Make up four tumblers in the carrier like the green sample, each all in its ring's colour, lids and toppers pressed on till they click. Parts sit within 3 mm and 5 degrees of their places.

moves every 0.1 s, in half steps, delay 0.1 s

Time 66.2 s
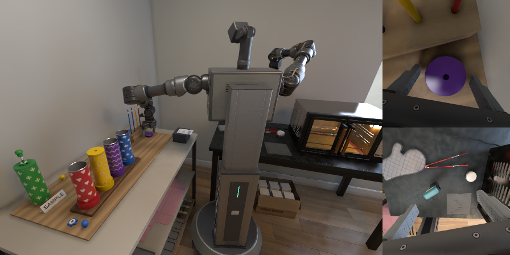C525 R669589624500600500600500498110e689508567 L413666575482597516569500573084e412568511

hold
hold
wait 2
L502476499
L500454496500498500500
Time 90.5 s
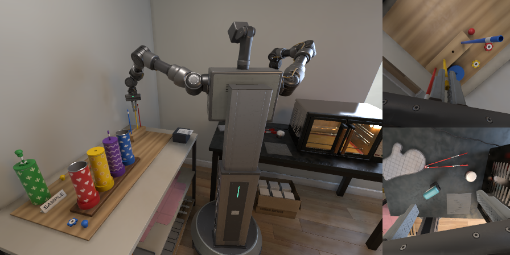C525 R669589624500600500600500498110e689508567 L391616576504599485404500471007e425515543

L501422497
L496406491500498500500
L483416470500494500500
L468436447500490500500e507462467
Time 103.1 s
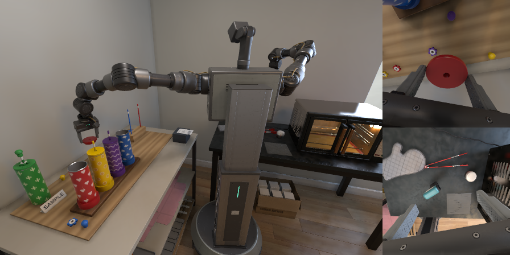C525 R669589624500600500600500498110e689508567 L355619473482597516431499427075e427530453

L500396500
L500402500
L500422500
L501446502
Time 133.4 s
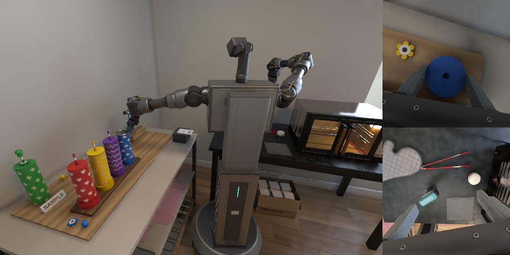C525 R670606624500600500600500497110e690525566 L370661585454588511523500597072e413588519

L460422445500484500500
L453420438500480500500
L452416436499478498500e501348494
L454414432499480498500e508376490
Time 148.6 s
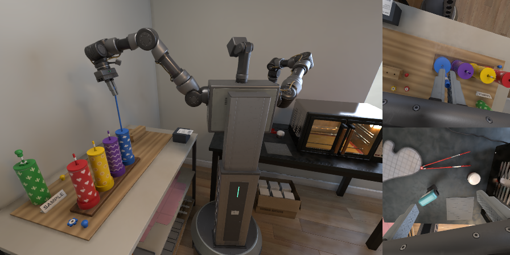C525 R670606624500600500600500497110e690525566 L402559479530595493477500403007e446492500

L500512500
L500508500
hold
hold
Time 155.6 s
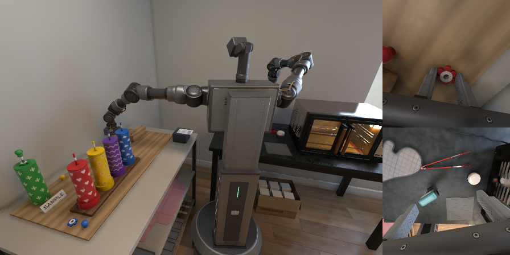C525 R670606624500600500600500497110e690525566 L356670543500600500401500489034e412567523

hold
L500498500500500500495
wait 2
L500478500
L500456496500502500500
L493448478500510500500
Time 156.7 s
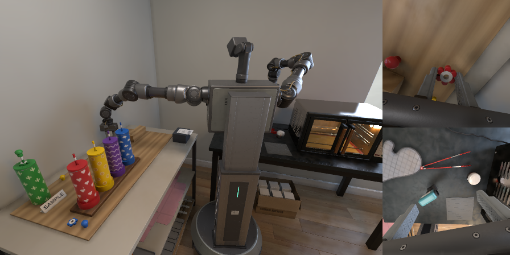C525 R670606624500600500600500497110e690525566 L353658536500600500400500500034e411562517

L475464424500532500500
L470460412498536501500
L470458405498540501500
L472458404498540501500
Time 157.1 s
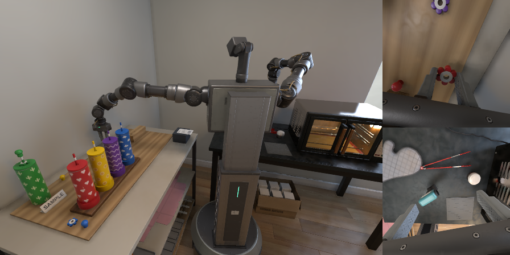C525 R670606624500600500600500497110e690525566 L348652521500600500403500522034e411557510

L476458406500538500500
L481458408500538500500
L489458409497540499500
L495458411498540501500
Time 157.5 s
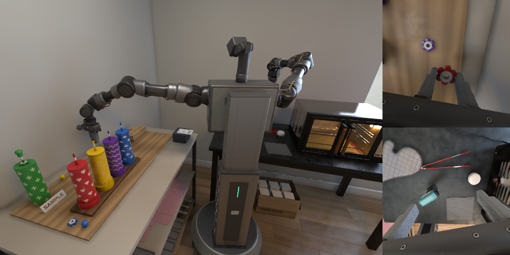C525 R670606624500600500600500497110e690525566 L343643502500600501413500549034e411553501

L500458415500540500500
L504458414500538500500
L509456414498540501500
L514458415499540498500
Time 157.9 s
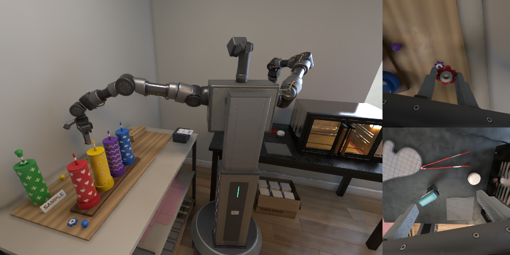C525 R670606624500600500600500497110e690525566 L343635484500600500430500572034e413547492

L518458417499540498500
L516458418500540500500
L515456416500540500500
L516458418500538500500
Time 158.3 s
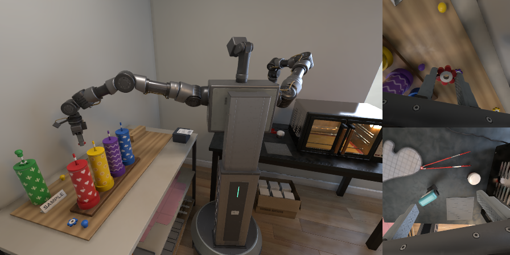C525 R670606624500600500600500497110e690525566 L346626467500600500454500589034e416541484

L518458417500540500500
L519458419500540500500
L522458419500540500500
L527458421500538500500
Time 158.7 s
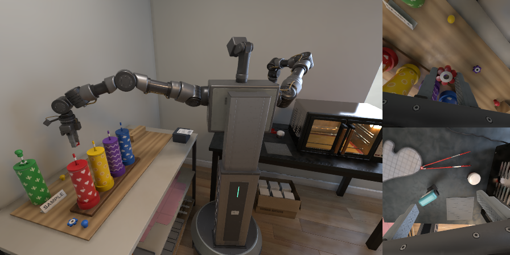C525 R670606624500600500600500497110e690525566 L349617450500600500481500598034e420539474

L533458422500538500500
L539458420499540498500
L546458423500540500500
L551456424500540500500
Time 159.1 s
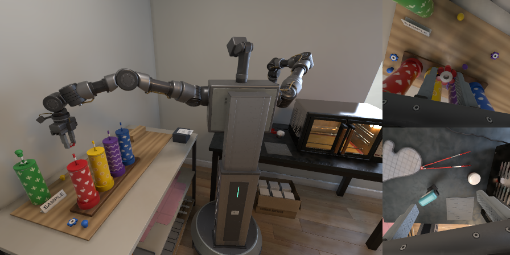C525 R670606624500600500600500497110e690525566 L356609434500600500509500600034e424536466

L557458426500540500500
L562458427499540498500
L565458427499540498500
L565460427500540500500
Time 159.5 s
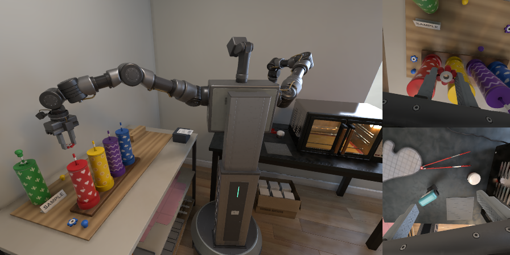C525 R670606624500600500600500497110e690525566 L367600418500600500537500593034e432528458

L565468427500540500500
L561476432500538500500
L549486447499530498500
L534492464499520498500
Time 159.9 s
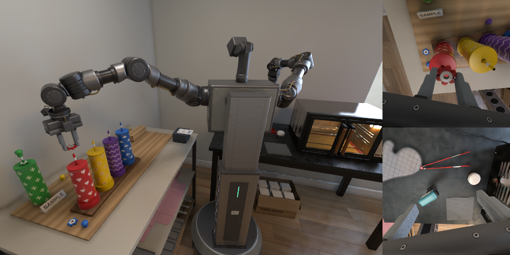C525 R670606624500600500600500497110e690525566 L381593404500600500561500579034e440523451

L515498483499510498500
hold
hold
hold
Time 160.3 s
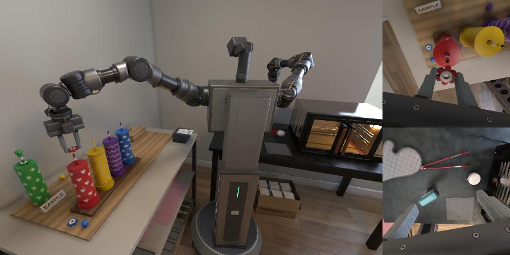C525 R670606624500600500600500497110e690525566 L385592399500600500568500573034e442522449

hold
L488510508
L479520516
L481522515
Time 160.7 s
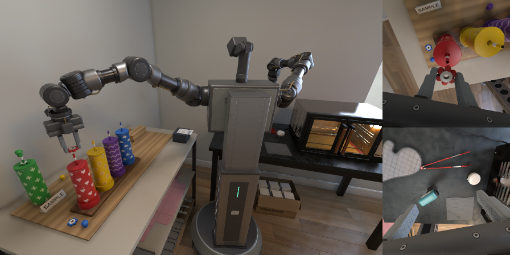C525 R670606624500600500600500497110e690525566 L385593399500600500568500573034e441523450

L490518506
L497516502
L503514501
L503514501
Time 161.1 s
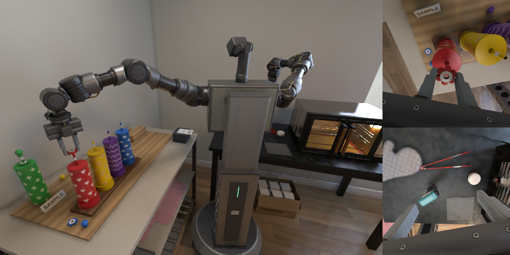C525 R670606624500600500600500497110e690525566 L382597401501600500568500573034e439525450

L500512500
hold
L500504500
hold
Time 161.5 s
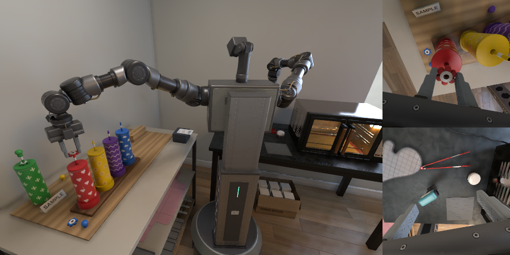C525 R670606624500600500600500497110e690525566 L382600401501600500568500573034e439526450

L502498499
hold
L500512500501502502500
L500534500
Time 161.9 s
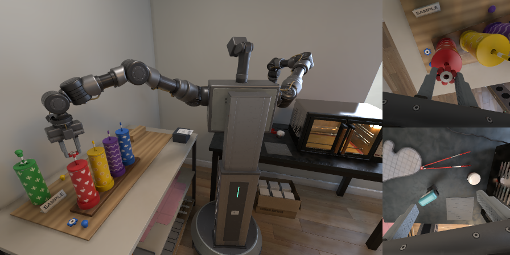C525 R670606624500600500600500497110e690525566 L382600401500600500568500573034e439526450

L500548500
L500550500
L500540500
L500524500
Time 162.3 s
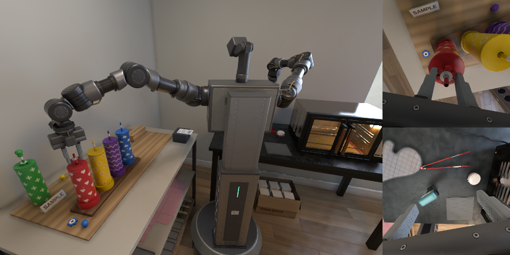C525 R670606624500600500600500497110e690525566 L382608401500600500569500573034e439529448

L501512502
hold
hold
hold
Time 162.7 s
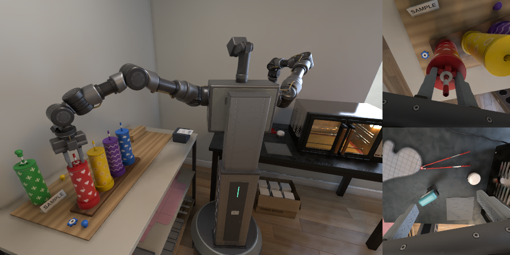C525 R670606624500600500600500497110e690525566 L382611401500600500569500573034e438530448

L499500498500500500513
hold
hold
hold
L503488501
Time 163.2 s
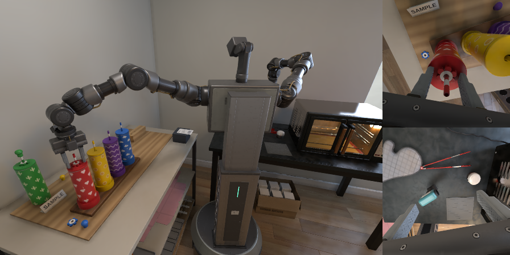C525 R670606624500600500600500497110e690525566 L382611401500600500569500573047e438530448

L503464501
L500438500
L501422502501498502500
L497432514501494502495
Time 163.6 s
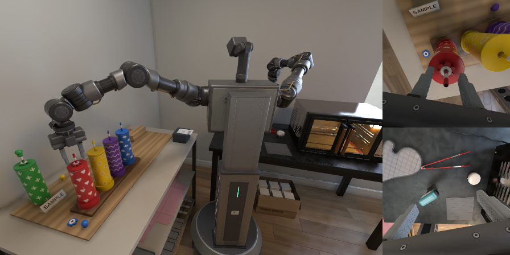C525 R670606624500600500600500497110e690525566 L382605401500600500569500573047e439527449

L492462531500488500500
L481500560500478500500
L472526582500470500500e488486529
L467540597500464500500
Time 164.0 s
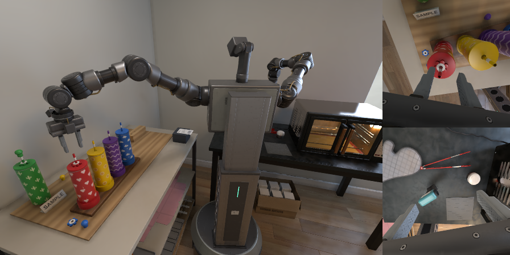C525 R670606624500600500600500497110e690525566 L380596407499600500562501578042e440521453

L469544603502462499500
L471544602502462499500
L473546603500460500500
L477546605500460500500
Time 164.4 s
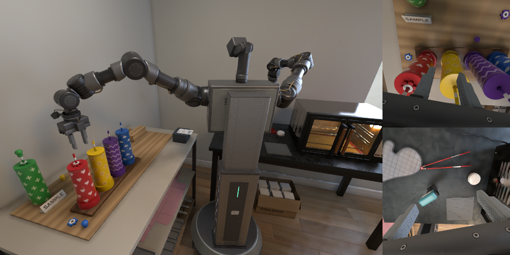C525 R670606624500600500600500497110e690525566 L374605428499600500539500592042e437520458

L483546606500460500500
L487546606500460500500
L494546606502460499500
L497546606503460501500
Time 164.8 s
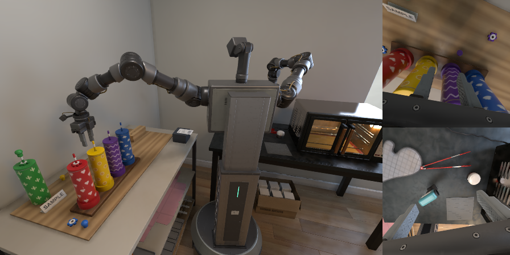C525 R670606624500600500600500497110e690525566 L370615450499600499511501599042e433522463

L499546605501460502500
L500546604500462500500
L500546604502462499500
L500548604500460500500
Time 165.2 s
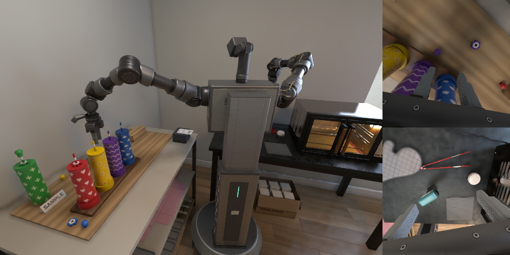C525 R670606624500600500600500497110e690525566 L369624472499600500483500599042e429526466

L503548605500460500500
L509546606500460500500
L513546606502460499500
L516546606503460501500
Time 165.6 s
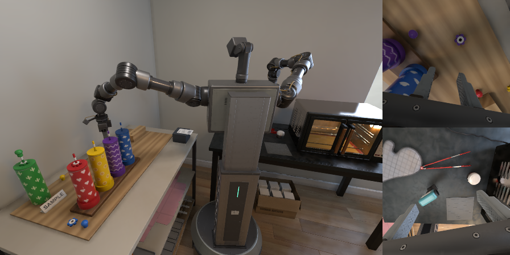C525 R670606624500600500600500497110e690525566 L370634493499600500456500590042e422534472

L520546606501460502500
L524546604500460500500
L528546603500462500500
L532546601500462500500
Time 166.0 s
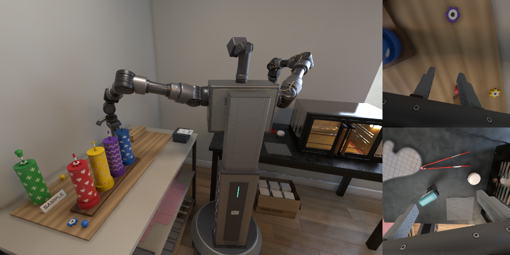C525 R670606624500600500600500497110e690525566 L374644515499600500432499574042e416543480

L532544601500462500500
L526538585502466499500
L521528565502474499500
L513516539500486500500
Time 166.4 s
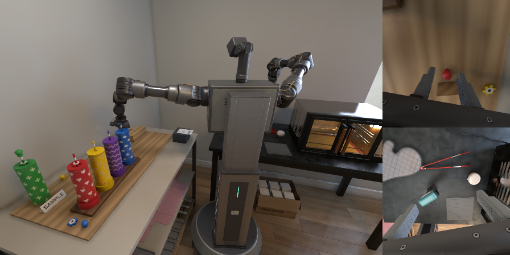C525 R670606624500600500600500497110e690525566 L380653535499600500415500553042e412553492

L508506516500494500500
hold
hold
hold
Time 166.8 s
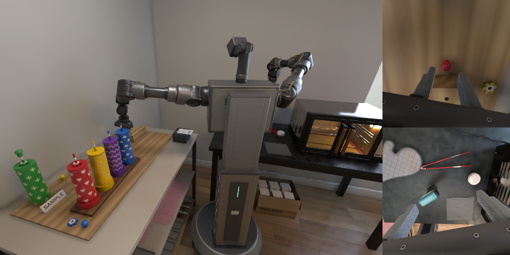C525 R670606624500600500600500497110e690525566 L382655541500600500412500547042e411556495

L499520498
L497542499
L498552501
L498548501
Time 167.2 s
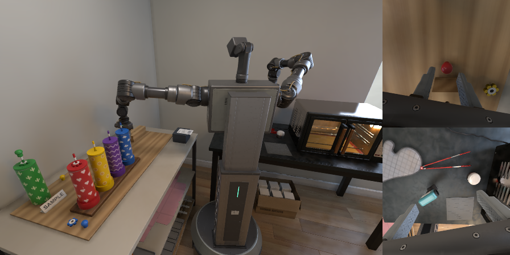C525 R670606624500600500600500497110e690525566 L382659540500600500412500548042e411557497

L498536501
L500520500
hold
hold
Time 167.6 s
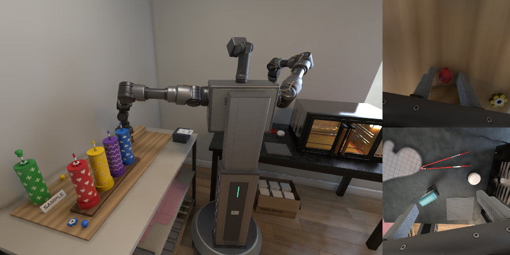C525 R670606624500600500600500497110e690525566 L381667541500600500412500548042e410560500

L500500500
L500500500500500500474
hold
hold
hold
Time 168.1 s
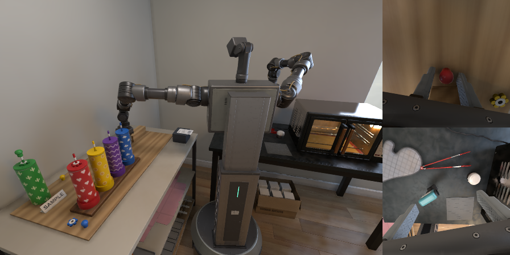C525 R670606624500600500600500497110e690525566 L381667541500600500412500548039e410560500

hold
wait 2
L499500498500500500490
hold
L500500500
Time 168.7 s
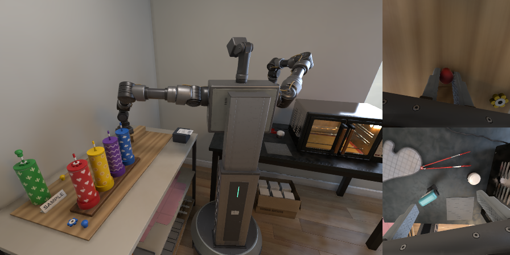C525 R670606624500600500600500497110e690525566 L381667540500600500412500548024e410560500

hold
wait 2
L500476500
L500454496e502490477
L494446475e505478463
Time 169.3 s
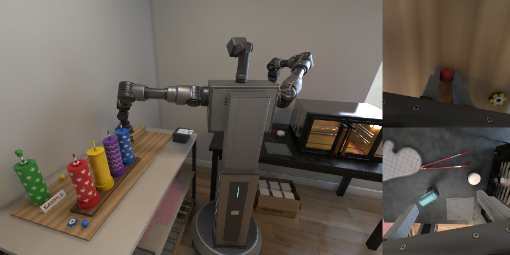C525 R670606624500600500600500497110e690525566 L381664541500600500412500548024e411560499

L486450449e508468457
L477452424e512462445
L469448408e516456440
L468448399
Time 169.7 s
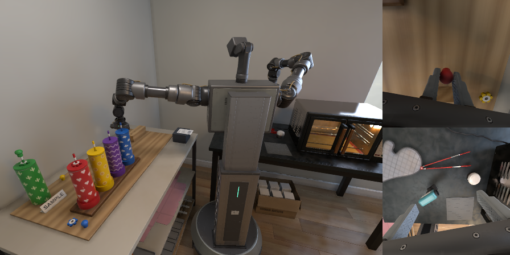C525 R670606624500600500600500497110e690525566 L378653529500600500412500548024e412554490

L470448398
L476448399
L479448397
L483448397
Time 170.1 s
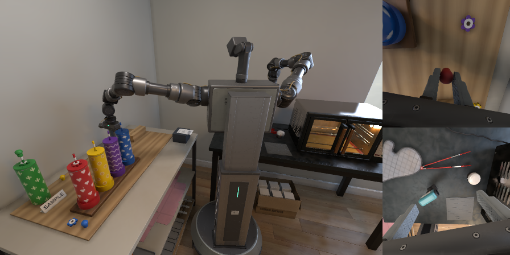C525 R670606624500600500600500497110e690525566 L372643508500600500412500548024e417544478

L485446395
L490446395
L494446394
L500448396
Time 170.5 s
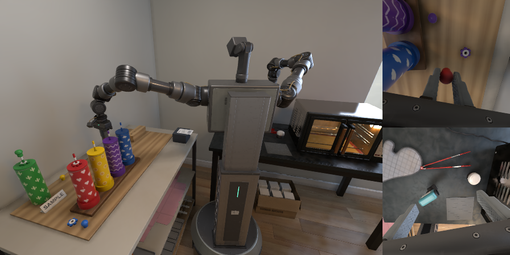C525 R670606624500600500600500497110e690525566 L369632486500600500412500548024e423536468

L500446396
L501446395
L502448396
L503446394
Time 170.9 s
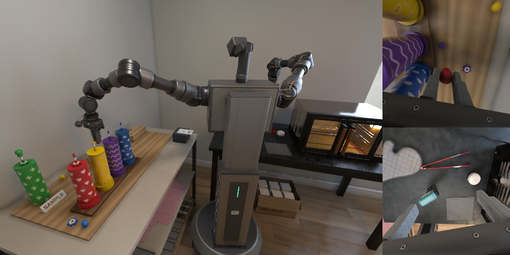C525 R670606624500600500600500497110e690525566 L369621465500600500412499548024e430529461

L505446397
L508448397
L514448396
L518448395
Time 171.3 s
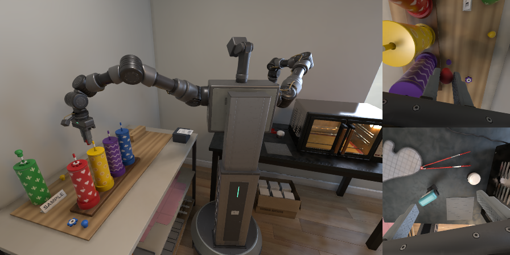C525 R670606624500600500600500497110e690525566 L371610443500600500412500548024e434525458

L522448398
L528448399
L531448400
L532450398
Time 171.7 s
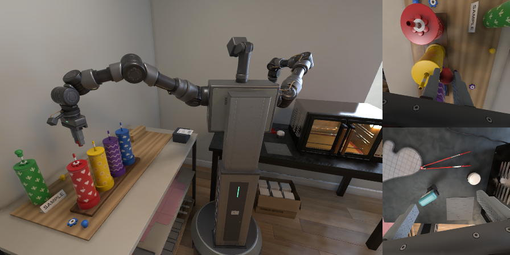C525 R670606624500600500600500497110e690525566 L376599422500600500412499548024e437523456

L531454404
L524468423
L516484444
L509496470
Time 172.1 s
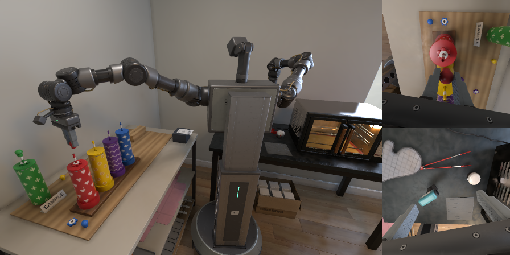C525 R670606624500600500600500497110e690525566 L382591404499600500412499548024e437526453

hold
hold
hold
hold
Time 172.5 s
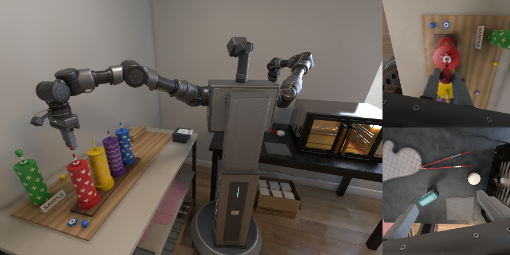C525 R670606624500600500600500497110e690525566 L383591402500600500412500548024e437527452

hold
L498510497
L496520493
L497522495
L498516497
